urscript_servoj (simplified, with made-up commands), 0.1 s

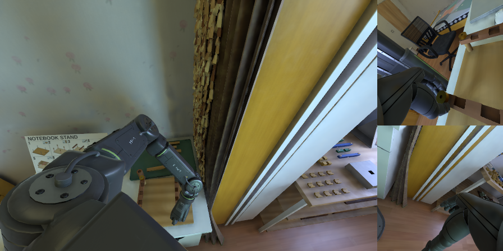R joints -25 38 -33 86 -10 -16 42, 223 -260 735, -9 -3 -100, 95 29 -10, 81, tips 13 -10 103, 18 89 104, 3 90 105, -11 90 102, -24 88 86. L joints 61 35 -126 91 -82 58 52, 250 199 837, 0 0 -100, 100 3 0, 20, tips 11 -23 104, 20 -55 105, 4 -56 105, -8 -36 47, -18 -35 43. Torso joints 924. Base. Head 35 45. Camera 118 47 1597, 58 41 -70, 58 -81 0
right: servoj([-0.4288, 0.6673, -0.5800, 1.4937, -0.1722, -0.2870, 0.7389])
right: rq_move(0)
right: set_thumb([0.013, -0.010, 0.103])
right: set_index([0.018, 0.089, 0.104])
right: set_middle([0.003, 0.090, 0.105])
right: set_ring([-0.011, 0.090, 0.102])
right: set_little([-0.024, 0.088, 0.086])
left: servoj([1.0659, 0.6080, -2.2063, 1.5797, -1.4275, 1.0095, 0.9112])
left: rq_move(192)
left: set_thumb([0.011, -0.023, 0.104])
left: set_index([0.020, -0.055, 0.105])
left: set_middle([0.004, -0.056, 0.105])
left: set_ring([-0.008, -0.036, 0.047])
left: set_little([-0.018, -0.035, 0.043])
set_torso([0.924])
set_base([0.000, 0.000, 0.0000])
set_head([0.6188, 0.7791])

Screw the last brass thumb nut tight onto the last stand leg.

right: servoj([-0.4310, 0.6665, -0.5782, 1.4955, -0.1741, -0.2876, 0.7389])
left: servoj([0.9933, 0.7737, -2.1086, 1.6062, -1.2991, 0.8046, 1.1079])
left: rq_move(181)
left: set_thumb([0.012, -0.022, 0.104])
left: set_index([0.020, -0.057, 0.105])
left: set_middle([0.004, -0.057, 0.105])
left: set_ring([-0.009, -0.035, 0.047])
left: set_little([-0.018, -0.034, 0.043])
set_base([0.000, 0.000, -0.0004])
set_head([0.6167, 0.7785])
